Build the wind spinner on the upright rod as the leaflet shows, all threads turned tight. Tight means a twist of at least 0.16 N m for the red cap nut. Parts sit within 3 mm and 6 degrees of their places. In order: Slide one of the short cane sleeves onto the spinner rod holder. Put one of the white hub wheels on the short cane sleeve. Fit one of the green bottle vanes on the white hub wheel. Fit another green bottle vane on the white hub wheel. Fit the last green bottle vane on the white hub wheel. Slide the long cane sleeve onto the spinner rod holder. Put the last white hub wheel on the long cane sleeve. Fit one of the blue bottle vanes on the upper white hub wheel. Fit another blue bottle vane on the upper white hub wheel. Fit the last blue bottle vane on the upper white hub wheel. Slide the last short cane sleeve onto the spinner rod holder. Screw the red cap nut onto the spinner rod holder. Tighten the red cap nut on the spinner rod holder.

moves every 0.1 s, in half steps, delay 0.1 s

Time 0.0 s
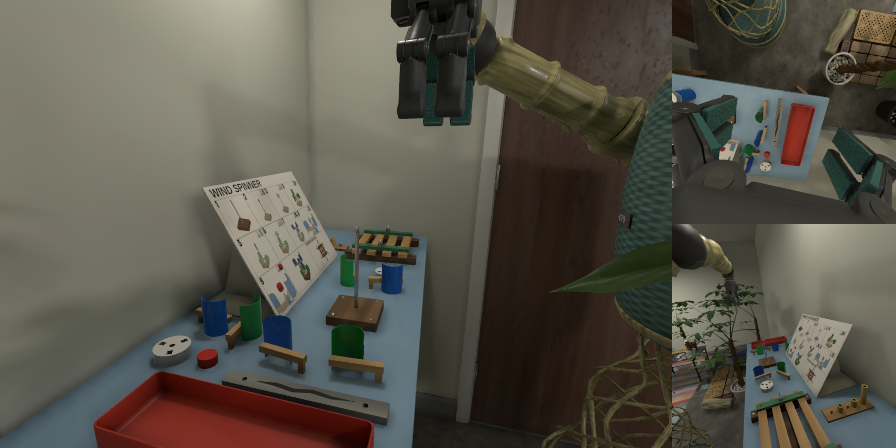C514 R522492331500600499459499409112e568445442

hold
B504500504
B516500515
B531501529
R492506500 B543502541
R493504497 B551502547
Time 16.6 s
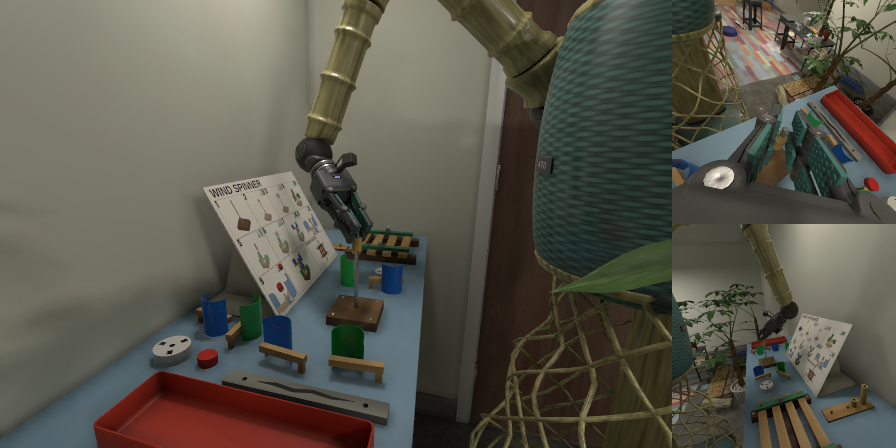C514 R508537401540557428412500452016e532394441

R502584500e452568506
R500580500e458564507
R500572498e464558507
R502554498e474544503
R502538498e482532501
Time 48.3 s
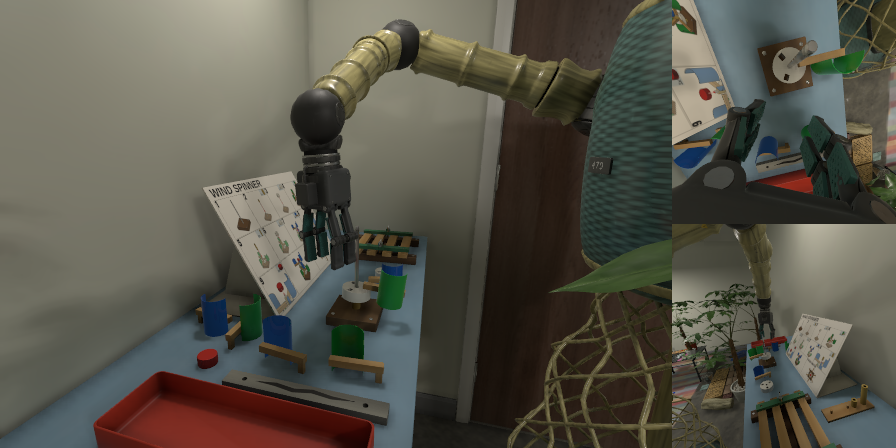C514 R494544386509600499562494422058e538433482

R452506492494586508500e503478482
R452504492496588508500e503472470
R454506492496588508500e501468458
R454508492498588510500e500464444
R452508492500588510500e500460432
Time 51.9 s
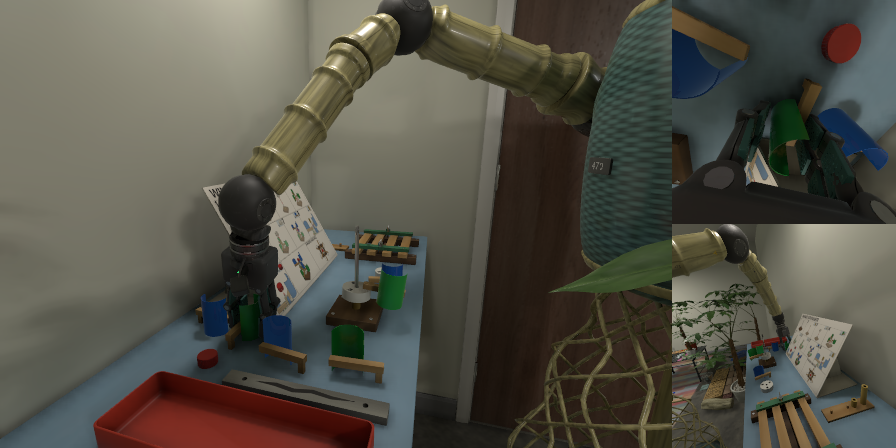C514 R459575387494597523404488526045e531437429

hold
hold
hold
R502488500500500500496
R506470498
R524448489e516454505
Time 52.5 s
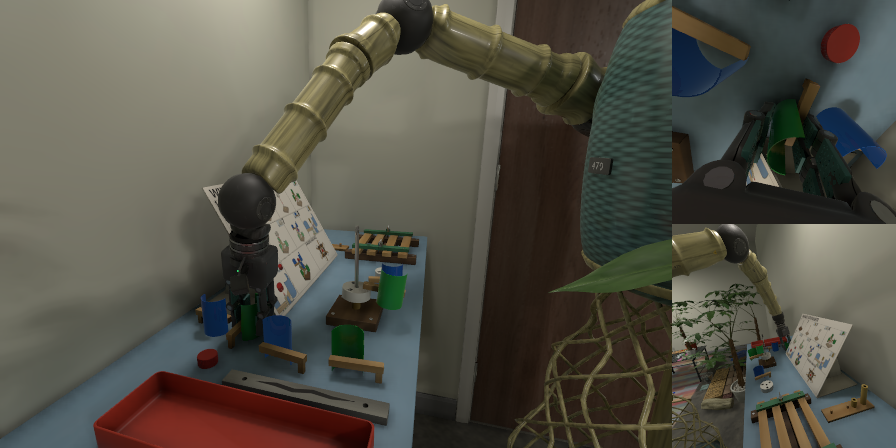C514 R459574387494597523404488526035e531436430

R547434486500498500500e524434507
R566430514502494498500e533416523
R576432549502486496500e540406547
R578440575502464494500e544410572
R575446591506440492500e545420592
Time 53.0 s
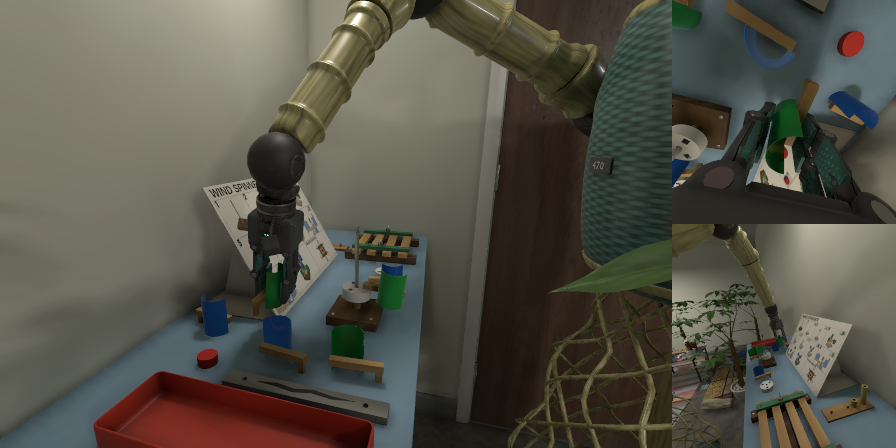C514 R473557389493597523403488521034e539417435

R573454599508424490500e546432608
R569460598506418490500e548442616
R566470604506414490500e550456626
R562484608504414492500e551472634
R556508610502416492500e545496636
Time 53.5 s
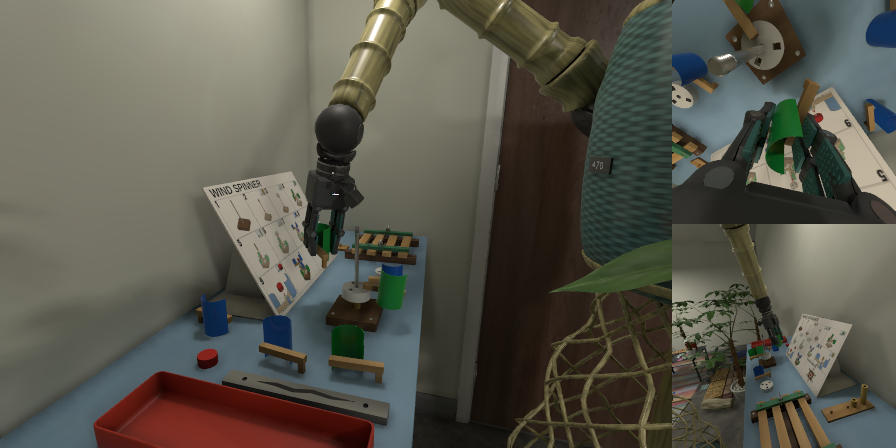C514 R492545415484597520412495453034e552398463

R546530610502420492500e536516629
R533558597502438494500e515536601
R519578583502460496500e496548570
R510578564502480498500e487546540
R506566552e485540525
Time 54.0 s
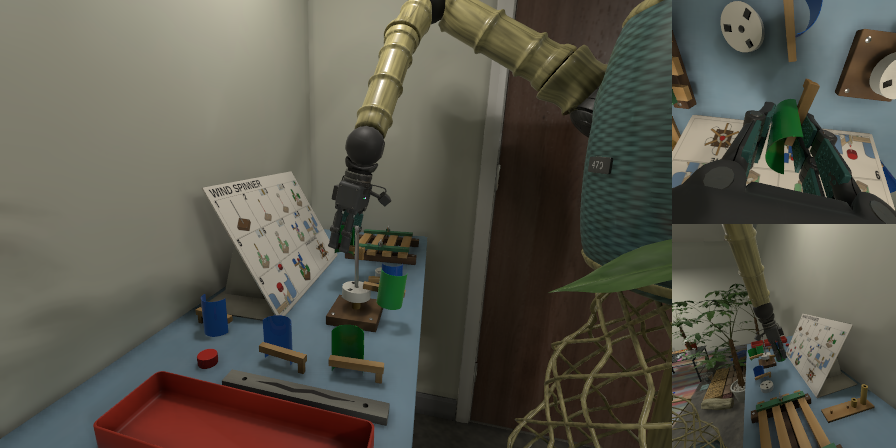C514 R503556443481598509457500410034e559404493

R505546538e489528516
R503530526e492518510
R502516512e496508504
Re498502500
hold
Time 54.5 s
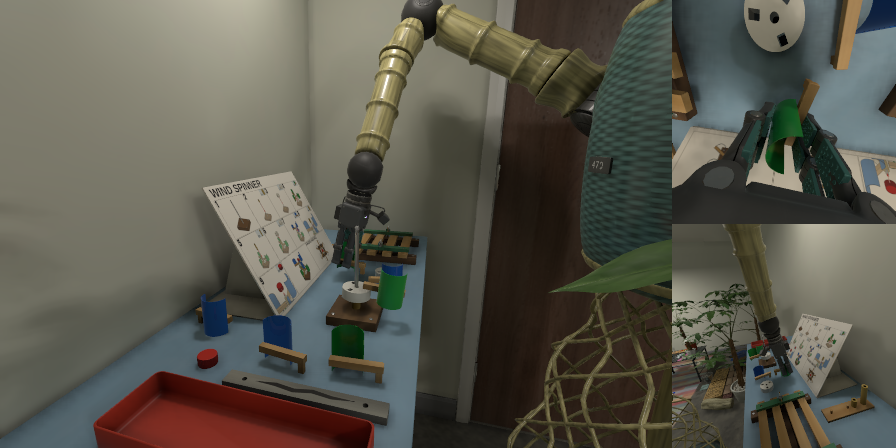C514 R504569452481598508460500409034e556411498

hold
hold
R500508500
R500516500
R500520500
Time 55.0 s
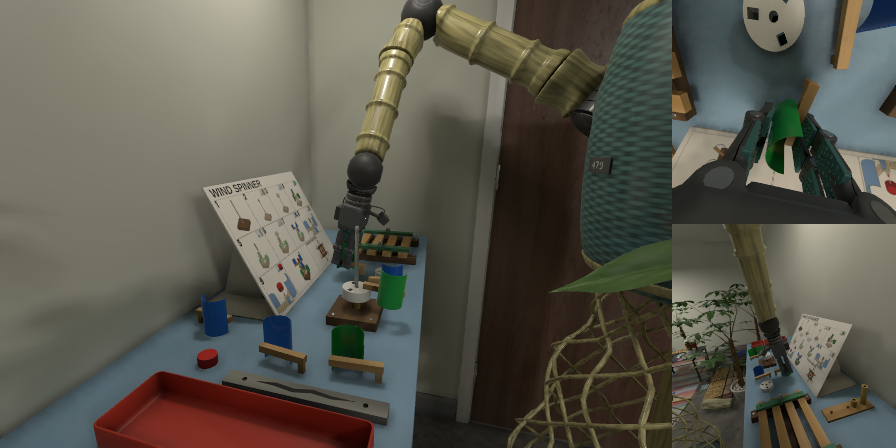C514 R504569452481598509459500409034e556412498

R500518500
R500518500
R500516498
R500510498
R500502500500500500524
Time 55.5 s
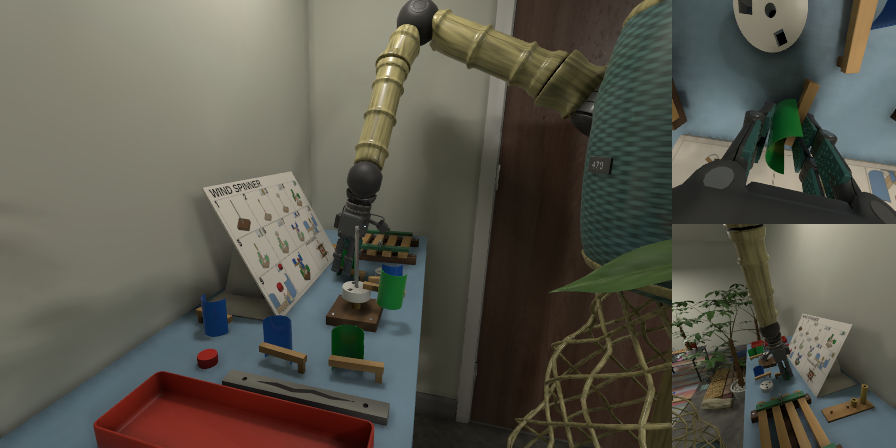C514 R504574452481598509459500409034e553415497

hold
hold
hold
R500500500498500498500
R500498500494500488500e511522540
